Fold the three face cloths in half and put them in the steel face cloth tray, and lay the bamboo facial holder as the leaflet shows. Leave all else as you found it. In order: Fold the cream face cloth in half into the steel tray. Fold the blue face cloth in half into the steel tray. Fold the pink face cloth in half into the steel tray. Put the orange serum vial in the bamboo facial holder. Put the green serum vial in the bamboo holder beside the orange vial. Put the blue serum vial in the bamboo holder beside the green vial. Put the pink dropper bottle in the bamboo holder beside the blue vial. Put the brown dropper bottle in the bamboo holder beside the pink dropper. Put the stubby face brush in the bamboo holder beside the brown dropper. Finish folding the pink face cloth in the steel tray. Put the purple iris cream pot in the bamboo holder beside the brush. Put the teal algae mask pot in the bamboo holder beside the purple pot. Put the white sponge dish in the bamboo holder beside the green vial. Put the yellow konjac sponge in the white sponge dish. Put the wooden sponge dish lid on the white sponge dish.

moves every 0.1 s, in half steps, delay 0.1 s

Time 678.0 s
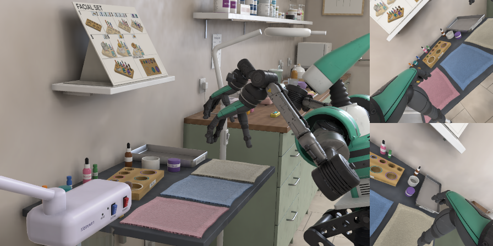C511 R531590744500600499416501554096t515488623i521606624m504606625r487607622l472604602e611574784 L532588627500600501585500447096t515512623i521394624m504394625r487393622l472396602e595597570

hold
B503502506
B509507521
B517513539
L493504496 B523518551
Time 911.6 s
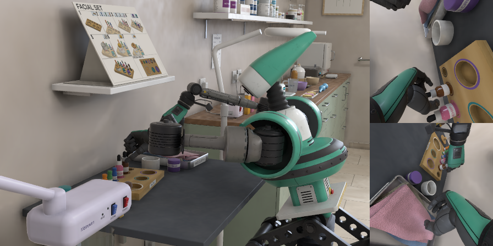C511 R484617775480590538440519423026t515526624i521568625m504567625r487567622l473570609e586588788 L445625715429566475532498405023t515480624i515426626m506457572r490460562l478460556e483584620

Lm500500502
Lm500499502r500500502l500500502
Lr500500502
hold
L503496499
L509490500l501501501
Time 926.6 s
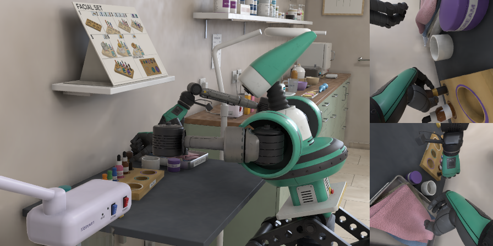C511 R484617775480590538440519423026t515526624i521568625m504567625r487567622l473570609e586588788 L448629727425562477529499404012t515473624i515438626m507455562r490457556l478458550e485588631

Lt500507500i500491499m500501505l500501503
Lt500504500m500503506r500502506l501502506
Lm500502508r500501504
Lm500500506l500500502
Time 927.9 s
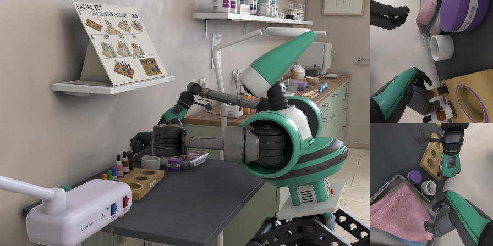C511 R483617775479590539441520422038t515520624i521574625m504574625r487574622l472577610e586588788 L449628727425562477529499404029t515484624i515423625m507456574r490460566l478461560e485588631

R482500509506492505500 L514486503
R479500510506492505500 L516484504
R479498510508492506500 L518484505
R478500511510490507500 L518484505
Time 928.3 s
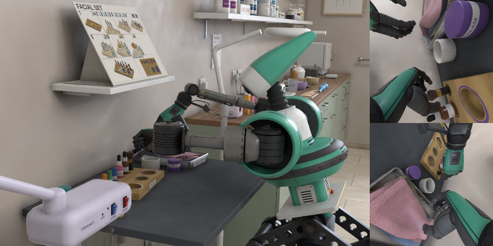C511 R479617778473587542445521420047t515516624i521578625m504578625r487578622l472580609e584588788 L452625728425562477529499404032t515486624i515421625m507456574r490460566l478461560e485587632

R476500512510488507500 L521482504
R476502512510490507500 L521482502501500498500
R476502512507490508500 L521484499503498495500
R478506511507492508500 L521486497503496490500
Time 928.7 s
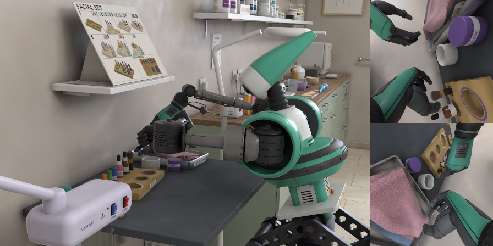C511 R474617780465582545450524417047t515516624i521578625m504578625r487578622l472580609e581589787 L456622729425562477529500404032t515486624i515421625m507456574r490460566l478461560e485586633

R478508511507492508500 L522486496504494488500
R478510511508492506500 L525488495505494487500
R480508512506492505500 L524490492505494487500
R481508511506494505500 L522490493505494487500
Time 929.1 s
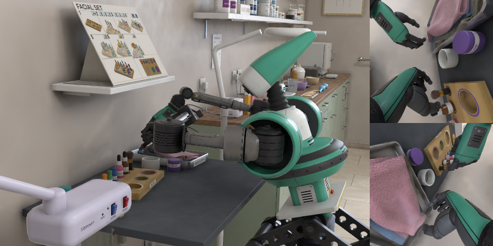C511 R469619783458578547454526415047t515516624i521578625m504578625r487578622l472580609e579590786 L461620728432569476533500406032t515486624i515421625m507456574r490460566l478461560e485585633

R481508511505494507500 L522492493504494488500e500492500
R482508509505494507500 L521492495505494489500
R486506511504494504500 L518492496505494491500
R487504509504496504500 L516492495503496490500
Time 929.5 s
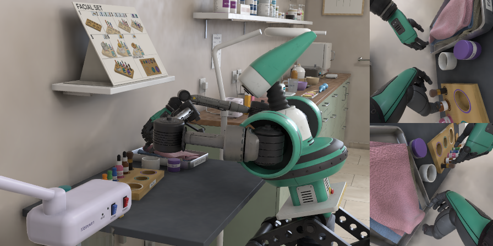C511 R465620785453575547456527414047t515516624i521578625m504578625r487578622l472580609e577592786 L465618727438575476536500407032t515486624i515421625m507456574r490460566l478461560e485584632

R490504506503496504500 L513494496502498492500
R495502502 L506496496502498496500
hold
hold
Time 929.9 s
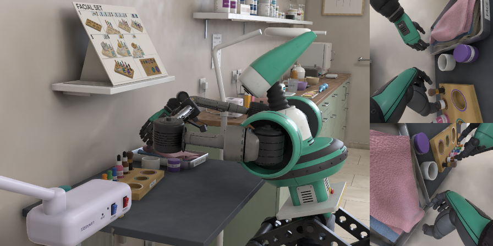C511 R462621786450573547458527414047t515516624i521578625m504578625r487578622l472580609e576592785 L468617726443579476539500408032t515486624i515421625m507456574r490460566l478461560e485585632

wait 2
R500504500
R497510501
R496516503
R496518503
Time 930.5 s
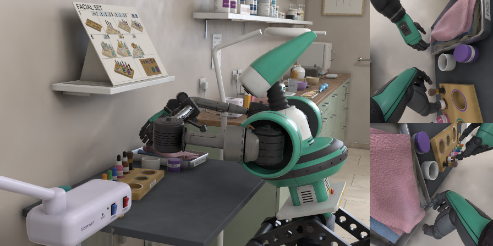C511 R462622787450573547458527414047t515516624i521578625m504578625r487578622l472580609e576593785 L468617726443579476539500408032t515486624i515421625m507456574r490460566l478461560e485585632

R497518501502500501500
R497518501
R496518503
R495518502
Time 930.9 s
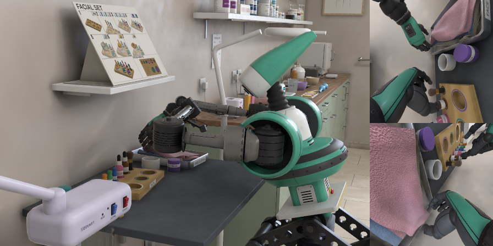C511 R461627787450572548457528414047t515516624i521578625m504578625r487578622l472580609e576594785 L468617726443579476539500408032t515486624i515421625m507456574r490460566l478461560e485585632

R496516500 L500500500
R497512501
hold
R500500500
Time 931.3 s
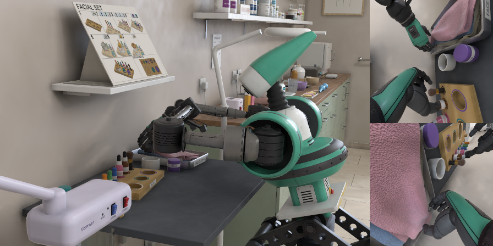C511 R460630788450572548458528414047t515516624i521578625m504578625r487578622l472580609e575595785 L468617726443579476539500408032t515486624i515421625m507456574r490460566l478461560e485585632

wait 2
Rt500506500i500495500m500495500r500495500l500496500
hold
Ri500495500m500495500r500495500l500496500
Rt500504500i500495500m500495500r500495500l500496500
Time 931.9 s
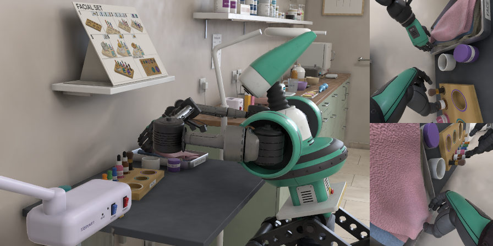C511 R460630787450572548458528414038t515521624i521574625m504574625r487574622l472577609e575595785 L468617726443579476539500408032t515486624i515421625m507456574r490460566l478461560e485585632

Rt500503500i500495500m500495500r500495500l500496500
Rt500503500i500495500m500495500r500495500l500496500
Rt500504500i500495500m500495500r500494500l500495500
Ri500495500m500495500r500494500l500495500
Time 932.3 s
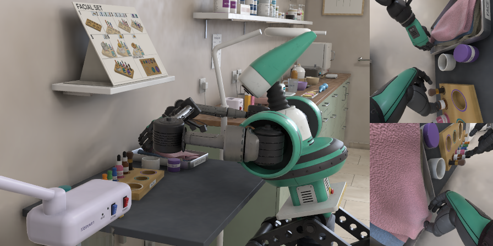C511 R460630787450572548458528414029t515524624i521568625m504568625r487568622l472572609e575595785 L468617726443579476539500408032t515486624i515421625m507456574r490460566l478461560e485585632

Rt500504500i500495500m500495500r500494500l500495500
Rt500504500i500495500m500495500r500494500l500494500
Rt500504500i500495500m500495500r500494500l500494500
Rt500504500i500495500m500495500r500494500l500494500
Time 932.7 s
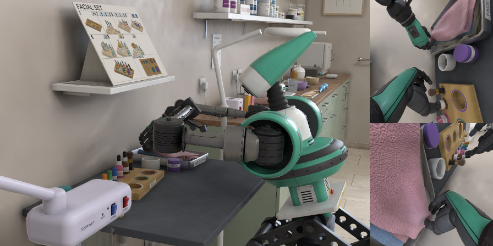C511 R460630787450572548458528414018t515529624i521562625m504562626r487560622l472565609e575595785 L468617726443579476539500408032t515486624i515421625m507456574r490460566l478461560e485585632

Rt500504500i500495500m500495500r500494500l500494500
Rt500505500i500495500m500494500r500494500l500494500
Rt500505500i500494500m500494500r500494500l501494500
Rt500506500i500494500m500494500r500494500l501494500
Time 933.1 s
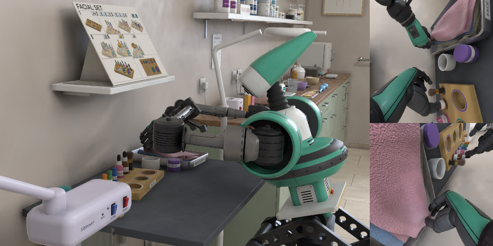C511 R460630787450572548458528414010t515532625i521557626m504556626r487553622l472558610e575595785 L468617726443579476539500408032t515486624i515421625m507456574r490460566l478461560e485585632

Rt500507500i500492499m500494500l500494500
Rt501508499i500491497m500494499l500495500
Rt501510499
Rt503518494i498490496m500495497
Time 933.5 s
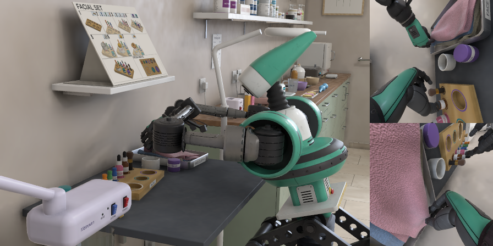C511 R460630787450572548458528414002t513533626i522552626m504550626r487548622l472550610e575595785 L468617726443579476539500408032t515486624i515421625m507456574r490460566l478461560e485585632

Rt505532488i497485494m501492496
Rt506541481i497481491m501489494
hold
Rt505540481
hold
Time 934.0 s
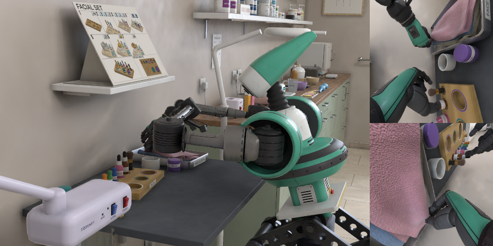C511 R460630787450572548457528414000t513535626i522549625m505549626r487547622l472549610e575595785 L468617726443579476539500408032t515486624i515421625m507456574r490460566l478461560e485585632

hold
R499500502
R498500504499502502500
R497500505499504502500
R497500505499504502500
R496500504499504502500
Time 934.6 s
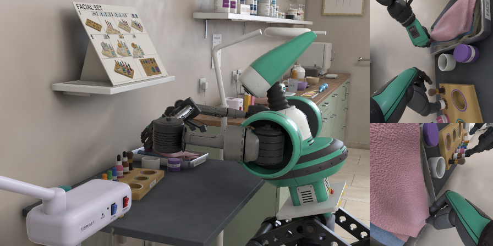C511 R460630788450572548456527414000t513535626i522549625m505549626r487547622l472549610e575596785 L468617726443579476539500408032t515486624i515421625m507456574r490460566l478461560e485585632

R495500506499506502500
R495498506
R495498506499506502500
R495498506499506502500
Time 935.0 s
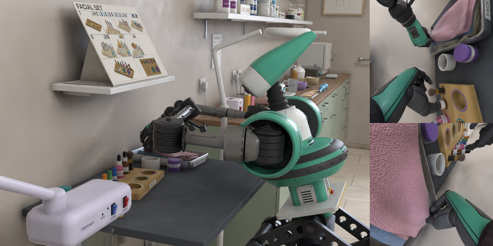C511 R459630790451572550453526416000t513535626i522549625m505549626r487547622l472549610e574596784 L468617726443579476539500408032t515486624i515421625m507456574r490460566l478461560e485585632

R495500509501506503500
R495500509501506503500
R496500507
R495500506499504502500
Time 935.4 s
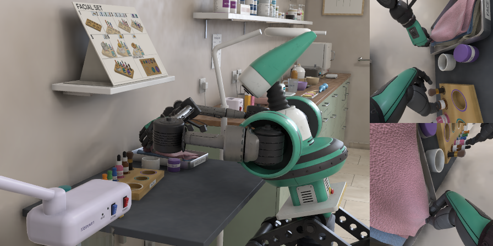C511 R458630791453571552449525418000t513535626i522549625m505549626r487547622l472549610e574596784 L468617726443579476539500408032t515486624i515421625m507456574r490460566l478461560e485585632

R495498506499504502500
R497500505499504502500
R498498504
R499500502500502500500
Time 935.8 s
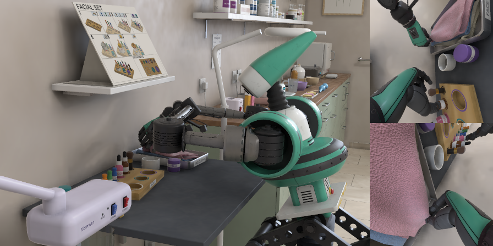C511 R457630793453571552446524419000t513535626i522549625m505549626r487547622l472549610e573596784 L468617726443579476539500408032t515486624i515421625m507456574r490460566l478461560e485585632

hold
hold
R500498500
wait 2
R500498500
hold
R500498500
hold
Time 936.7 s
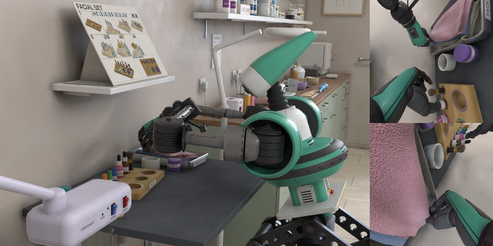C511 R456630793454571553446524420000t513535626i522549625m505549626r487547622l472549610e573596784 L468617726443579476539500408032t515486624i515421625m507456574r490460566l478461560e485585632

hold
Rt505535484i497485493m500491495r500502500l499502500
Rt503516493i499500499m499504498r500507500l498510501
Rt502493498i499517500m498516499r500517501l499521501
Rt502483500i499520500m499518499r500518500l500519500
Rt503480500i498517499m500514499r501518500l500513499
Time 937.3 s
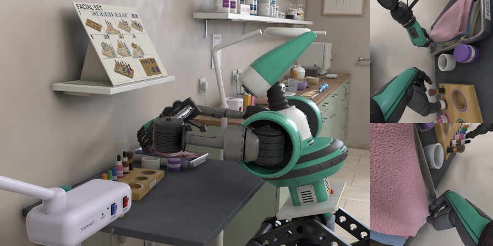C511 R456630793454571553446524420003t512538623i522555626m504556625r487555622l470560611e573596784 L468617726443579476539500408032t515486624i515421625m507456574r490460566l478461560e485585632

Rt501489500i499511499m500509499r501510499l502506499
Rt500498500i500504500m500505500l502504499
hold
hold
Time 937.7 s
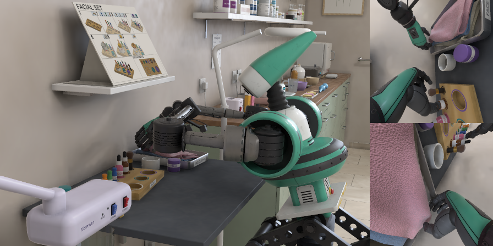C511 R456630793454571553446524420037t515520624i521573625m504572625r488572622l472573610e573596784 L468617726443579476539500408032t515486624i515421625m507456574r490460566l478461560e485585632

Ri500499500l500501500
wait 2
R499498497498500504500
R500498496496498504500
R499498493494498504500
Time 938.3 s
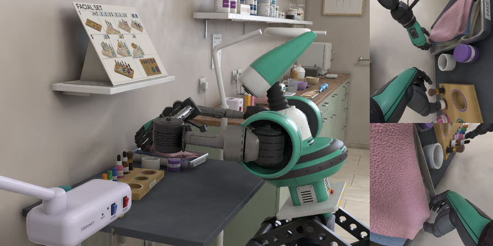C511 R456630793453571552445523419036t515521624i521572625m504573625r488572622l473575609e573596784 L468617726443579476539500408032t515486624i515421625m507456574r490460566l478461560e485585632

R499496493491498504500
R497496492490496506500
R497496492490496506500
R498496490490496506500
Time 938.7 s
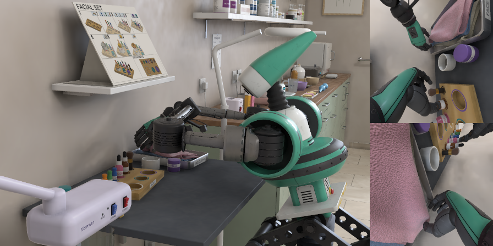C511 R456630791449572546447515417036t515521624i521572625m504573625r488572622l473575609e574597784 L468617726443579476539500408032t515486624i515421625m507456574r490460566l478461560e485585632

R498498490490496506500
R498498490489496508500
R498496490489498508500
R498496490487498507500
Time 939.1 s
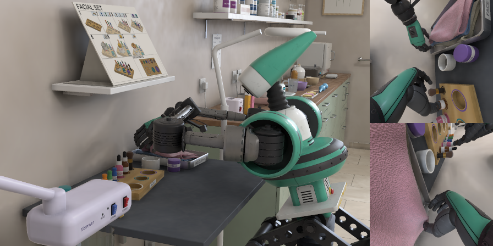C511 R455629789444573539448506415036t515521624i521572625m504573625r488572622l473575609e575599784 L468617726443579476539500408032t515486624i515421625m507456574r490460566l478461560e485585632

R496496489490496506500
R496498491490496506500
R497498492491496504500
R499498493493498505500
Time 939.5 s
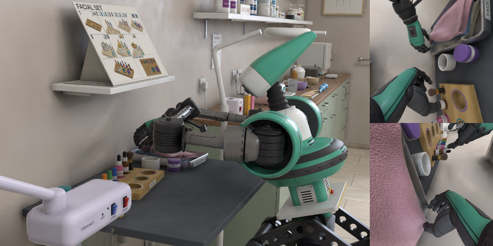C511 R454629786440573532450497413036t515521624i521572625m504573625r488572622l473575609e576600784 L468617726443579476539500408032t515486624i515421625m507456574r490460566l478461560e485585632

R499498493496498504500
R500498496496498503500
hold
hold
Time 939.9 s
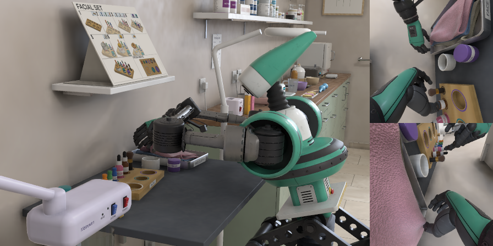C511 R454628785438573529451493413036t515521624i521572625m504573625r488572622l473575609e576601784 L468617726443579476539500408032t515486624i515421625m507456574r490460566l478461560e485585632

hold
R501492498 L504498504502498496500t500505500i500495500
R502484496e501486503 L511498510504494493500t500508500i500492500
R504478497 L513498513505492491500
R505476498 L514498516505492489500
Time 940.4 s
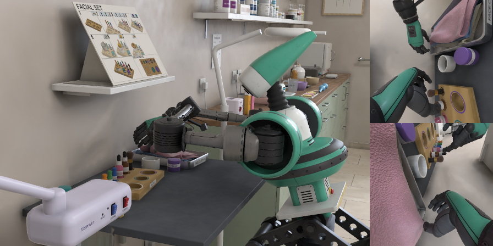C511 R454626785438573529452493413036t515521624i521572625m504573625r488572622l473575609e576600784 L469617727446581476541500409041t515491624i515415625m507456574r490460566l478461560e486585634

R507476499501500498500 L516500517506492488500
R509476500502498496500 L518502518506490488500
R515478501501498494500 L522502522506488488500
R521480504502496492500 L528504525508488488500
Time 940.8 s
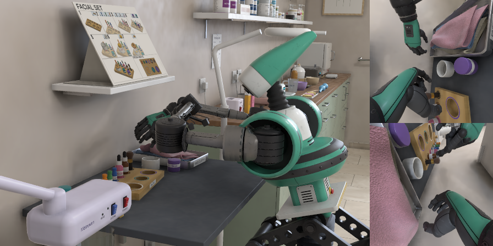C511 R455621785439573529452494412036t515521624i521572625m504573625r488572622l473575609e577598785 L473618731455586476547500412044t515493624i515413625m507456574r490460566l478461560e487586638

R527482505502496492500 L529508526508488488500
R529484506503494490500 L531510527509488487500
R532484507502494487500 L532510530509486487500
R534484508503494486500 L532510530511486488500
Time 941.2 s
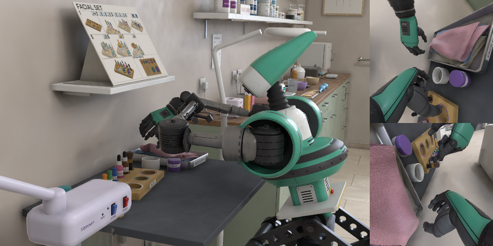C511 R461618786443577528455499411036t515521624i521572625m504573625r488572622l473575609e579595786 L480620737466591478555500417044t515493624i515413625m507456574r490460566l478461560e489588644

R535484506503494486500 L534512531511486488500e514504530
R533486506504494488500 L533512528509486487500e514492525
R536486505504494488500 L527512523508488488500e511484519
R540488505502494487500 L522514518507490490500e507482513
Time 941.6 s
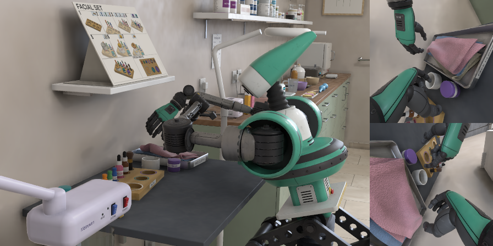C511 R469615787449581528459505409036t515521624i521572625m504573625r488572622l473575609e581593787 L487623743477596481564500423044t515493624i515413625m507456574r490460566l478461560e493588651

R542494501503494486500 L514520512505492494500e504490506
R542494501504494488500 L505520507504494496500e502494501
R542494501504494488500 L502520501504496497500e499496497
R543496499502494487500 L501520498e497496496
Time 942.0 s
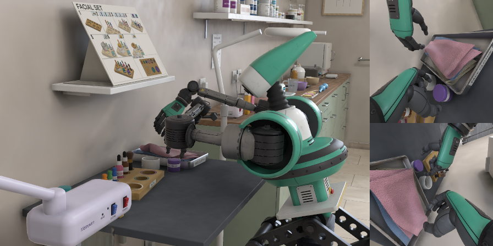C511 R478614788455585527464511407036t515521624i521572625m504573625r488572622l473575609e584591788 L490627746483597483568500427044t515493624i515413625m507456574r490460566l478461560e494586653

R541496498501494489500 L499520497501498498500e497496496
R538496499503496490500 L498518499502496496500e497496496
R536496500503496490500 L498516499e499500497
R533498501502496492500 L500516500503498499500
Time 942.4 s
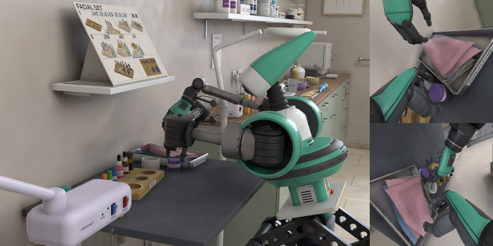C511 R486613788460587527468515406036t515521624i521572625m504573625r488572622l473575609e589590789 L490631746484598484569499428044t515493624i515413625m507456574r490460566l478461560e493585652

R529496501501496494500 L500514500503498499500
R525498499501496494500 L501512498
R513498500500498496500 L500506500
hold
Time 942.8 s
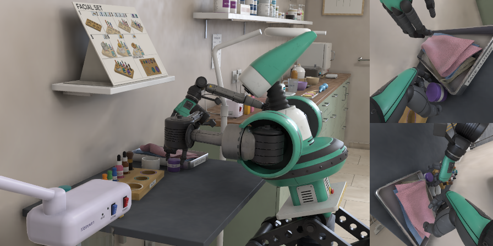C511 R492613788463589527472517406036t515521624i521572625m504573625r488572622l473575609e592589789 L490634745485598485570500429044t515493624i515413625m507456574r490460566l478461560e493586651

hold
hold
L499500497t501494500i500506500
L496500498
L496500498t500494500i500506500
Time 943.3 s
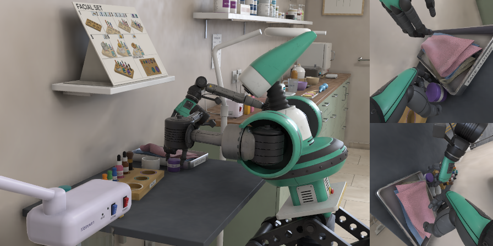C511 R493613788464589527472517405036t515521624i521572625m504573625r488572622l473575609e592589789 L489634746485598485570500429042t515492624i515414625m507456574r490460566l478461560e493587651

Lt500496500i500505500
Li500505500
Lt500497500i500505500
Lt500497500i500499500
